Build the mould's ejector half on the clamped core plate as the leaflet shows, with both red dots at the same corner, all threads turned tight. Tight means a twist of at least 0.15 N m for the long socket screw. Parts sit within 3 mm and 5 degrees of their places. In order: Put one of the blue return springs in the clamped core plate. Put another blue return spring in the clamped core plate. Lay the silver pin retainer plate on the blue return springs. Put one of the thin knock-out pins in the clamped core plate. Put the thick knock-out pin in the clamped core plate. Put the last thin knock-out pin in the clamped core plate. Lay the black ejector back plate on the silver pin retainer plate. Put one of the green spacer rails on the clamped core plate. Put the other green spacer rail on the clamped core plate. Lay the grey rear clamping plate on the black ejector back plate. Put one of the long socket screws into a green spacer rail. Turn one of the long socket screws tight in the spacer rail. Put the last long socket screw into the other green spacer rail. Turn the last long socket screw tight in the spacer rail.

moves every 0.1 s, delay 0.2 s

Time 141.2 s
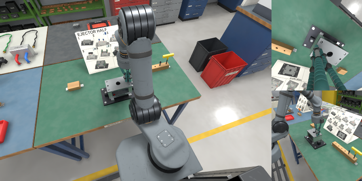C555 R488656382500600499500499400011e501546337

R501499500500554501500
R501499500500554501500
R501499500500550500510
R501499500500531499506
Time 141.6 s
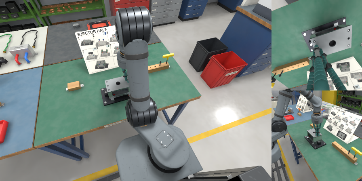C555 R488656382499600499420499441011e499546336

hold
R500500500500501500500
R499500500500496500500
R499500500500477500500
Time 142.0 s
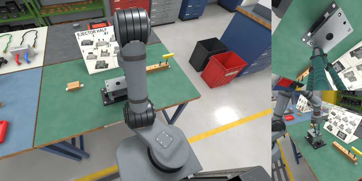C555 R488656382500600500403500475018e497547335

R500500500500456500500
R501500500500447499500
R500500500500446499500
R499500500500446500500
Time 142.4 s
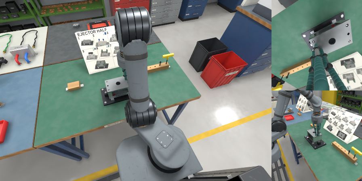C555 R488656382500600500424500435018e498546336

R500500500500446500500
R500500500500446500500
R500500500500446500500
R500500500500446500500
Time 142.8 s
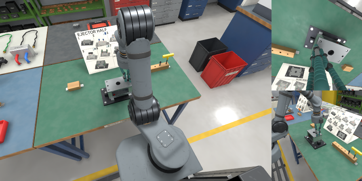C555 R488656382501600500496500400018e500546337

R500500500500446500500
R500500500500446500500
R500500500500446500500
R500500500500446500500
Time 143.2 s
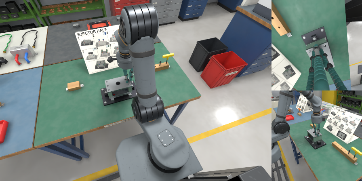C555 R488656382501600500571500429018e502545338

R500500500500446499500
R500500500500446499500
R500500500500446500500
R500500500499446500500
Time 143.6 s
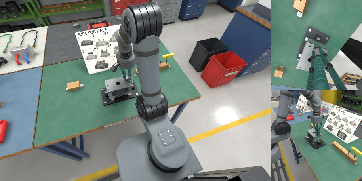C555 R488656382501600501600499505018e505545338

R500500500500446500500
R500501500500446500500
R500500500500446500500
R500500500500446500500
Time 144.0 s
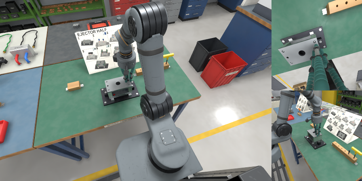C555 R488656382500600501564499577018e508545339

R499500500500446499500
R499500500500446499500
R500500500500446500500
R501500500500446500500
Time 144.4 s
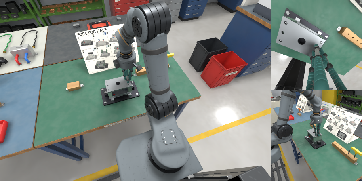C555 R488656382500600501487499599018e510546341

R500500500500446500500
R500500500500446500500
R500500500500450500500
R500500500500469500500
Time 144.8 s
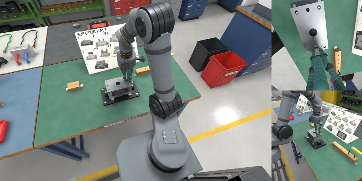C555 R488656382499600500418500558018e513546342

R500500500500489500500
hold
hold
R500500500500501500482
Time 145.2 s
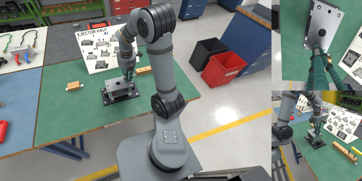C555 R488656382499600500403500522018e514547342

hold
hold
hold
hold
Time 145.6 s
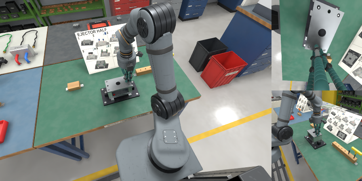C555 R488656382499600500403500523013e514547342

hold
R500500500500503500500
R500500500500522500500
R500500500500543500500
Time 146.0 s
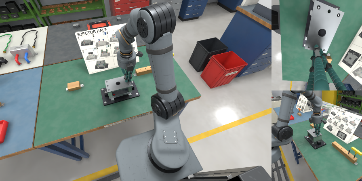C555 R488656382499600500403500523012e514547342

R500500500500553500500
R500500500500554500500
R500500500500554501500
R500500500500554501500
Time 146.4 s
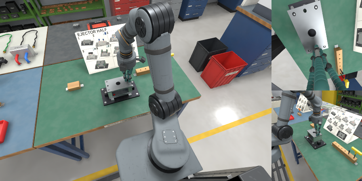C555 R488656382500600500429500570011e513546342

R500500500499554501500
R500499500499554501500
R500499500500554500500
R500499500500554500500
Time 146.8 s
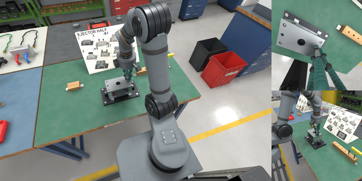C555 R488656382500600500514500599011e511546341

R500499500500554501500
R500499500500554501500
R500499500500554501500
R500499500500554500500
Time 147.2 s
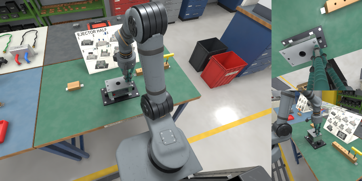C555 R488656382500600500582500557011e508545340

R500499500500554500500
R501499500500554501500
R501499500500554501500
R501499500500554500500
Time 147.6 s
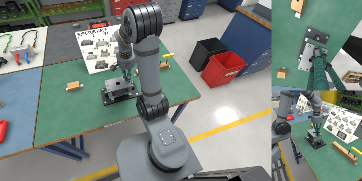C555 R488656382501600500598499478011e505545339

R501499500500554500500
R501499500500554500500
R501499500500554500500
R501499500500555500500
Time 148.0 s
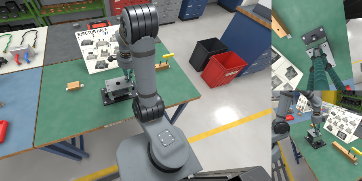C555 R488656382500600500550500413011e503545338

R501499500500555500500
R501499500500554500500
R501499500500554500500
R501499500500554500500
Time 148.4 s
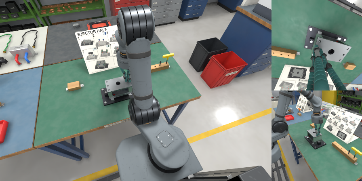C555 R488656382500600499469499405011e500546337

R501499500500554500500
R501499500500550501510
R501499500500531500506
hold
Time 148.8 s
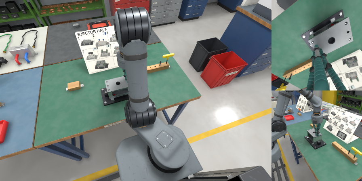C555 R488656382500600499409500458012e498547336

R499500500500501500500
R499500500500496500500
R500500499500478500500
R500500500500459500500
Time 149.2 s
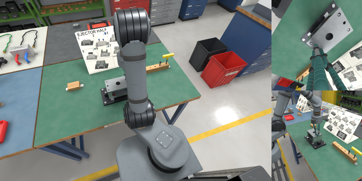C555 R488656382500600500403500474018e497547335

R500500500500451500500
R500500500500449499500
R500500500500449499500
R500500500500450500500
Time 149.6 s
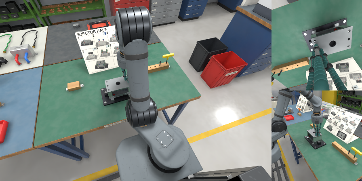C555 R488656382500600499435500424018e498546336

R500500500500450500500
R500500500500449500500
R500500500500449500500
R500500500500450500500
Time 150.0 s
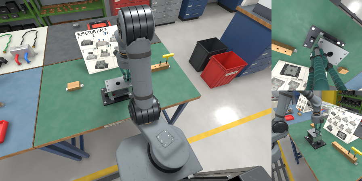C555 R488656382501600500497500400018e500546337

R500500500500450500500
R500500500500449500500
R500500500500449500500
R500500500500450500500
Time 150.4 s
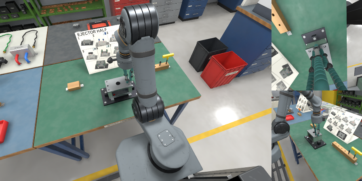C555 R488656382501600500568500427018e502545338

R500500500500450500500
R500500500500450499500
R500500500500449499500
R499500500499449500500
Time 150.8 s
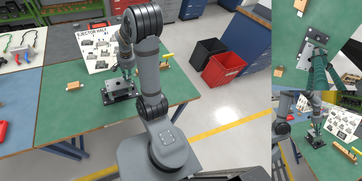C555 R488656382500600501600500495018e505545338

R500500500499450500500
R500500500500450500500
R500500500500449500500
R500500500500453500500
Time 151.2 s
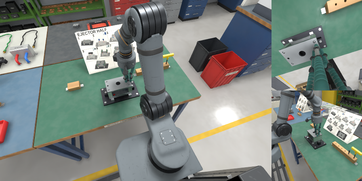C555 R488656382500600500568499573018e508545340

R500500500500471500500
R500500500500490500500
hold
hold
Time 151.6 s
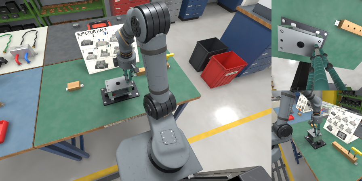C555 R488656382500600500519500598018e510545340

R500500500500501500482
hold
R500500500500500500500
hold
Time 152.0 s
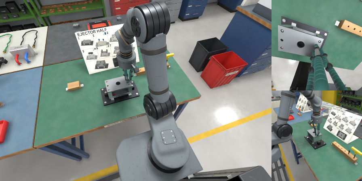C555 R488656382500600500520500598017e510545340

hold
hold
hold
hold
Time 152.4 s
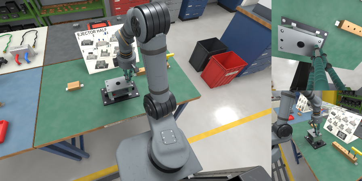C555 R488656382500600500519500598012e510545340

R500500500500512500500
R500500500500533500500
R500500500500547500500
R500500500500552501500
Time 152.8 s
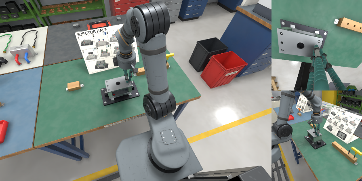C555 R488656382500600501533500594012e510545340

R500500500500552501500
R500500500500552501500
R500500500500552501500
R500500500500552501500
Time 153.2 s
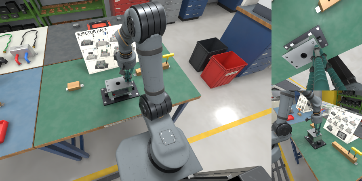C555 R488656382500600501590499543012e507545339

R500500500499552500500
R500500500499552500500
R500500500500552501500
R500500500501553501500
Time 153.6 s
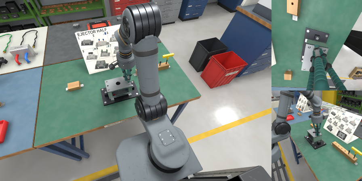C555 R488656382501600500597499475012e504545339

R500500500500553500500
R500500500500552500500
R500500500500552500500
R500500500500552500500
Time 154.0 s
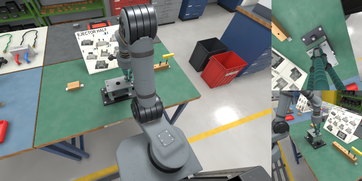C555 R488656382500600500549500413012e502546338

R500499500500552500500
R500499500500552501500
R500500500500552501500
R500500501500553500500
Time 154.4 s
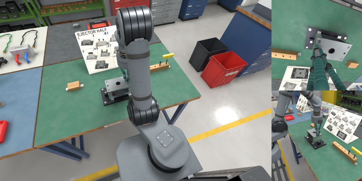C555 R488656381500600499463500407012e499546337

R500500500500541500510
R500500500500520500508
hold
hold
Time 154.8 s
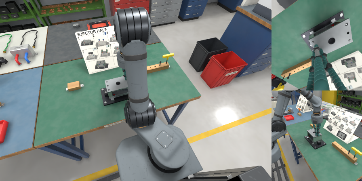C555 R488656382499600500414499449017e498547336

R500500500
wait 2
R500493500
R501486500
R502484502500496500500
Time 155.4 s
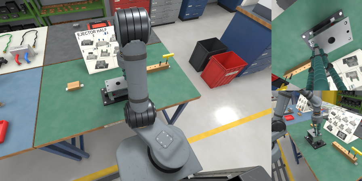C555 R488656382500600500413500450020e497547336

R504485505500490500500
R511485510500479499500e512497503
R517485515500469499500
R522488520500464499500
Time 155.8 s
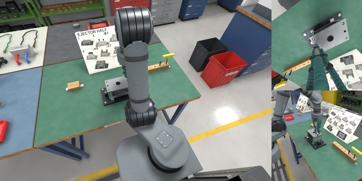C555 R489649383500600500417500444020e499545333

R524491522500463499503
R524494522499463499500
R526495523500463499500
R527497524500463499500
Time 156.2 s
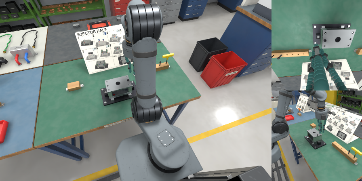C555 R498644391501600500456501410022e506545338

R527498525500463499500
R527499525500463498500
R527501525500463498500
R528502525499462499503
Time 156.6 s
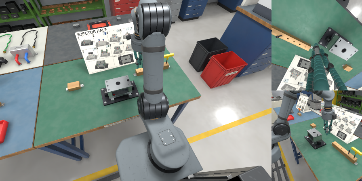C555 R509642401503600500511500401023e514547346

R529502526499462499500
R529503527499463499500
R529504527500463499500
R529505527500463498500
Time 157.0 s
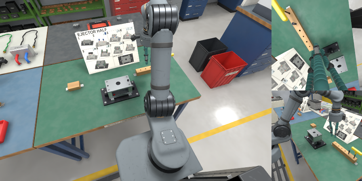C555 R522643412504600500563498422026e522552355

R529507526499463498500
R529509527499463498500
R528510526499464499500
R524510521499471499500
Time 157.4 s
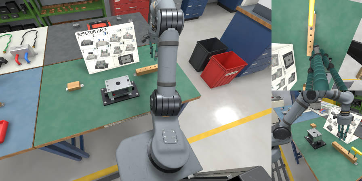C555 R534645424506600501595495468026e530560365

R517509516500480499500
R510506510501490499500
R505503506
R502501503
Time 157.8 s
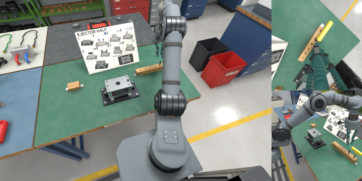C555 R545650433506600501599494511026e537569373

R501501501
hold
hold
hold
